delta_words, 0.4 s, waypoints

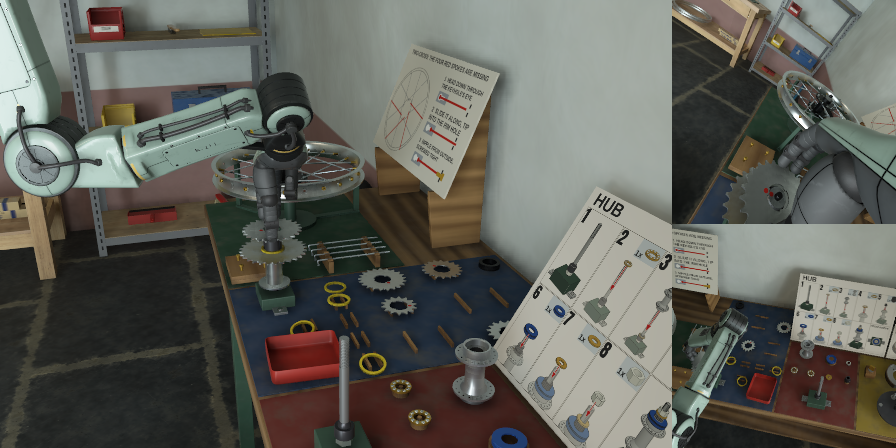R -115 430 1060, -3 100 1, -13 -2 99, 75, tips 20 13 149, 31 105 151, 8 109 150, -14 51 68. Base. Camera 586, 0 38 92, 100 1 0

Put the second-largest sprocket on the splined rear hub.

R down 8 close 15t501510499i500497500m500494499r500500501 B500500500
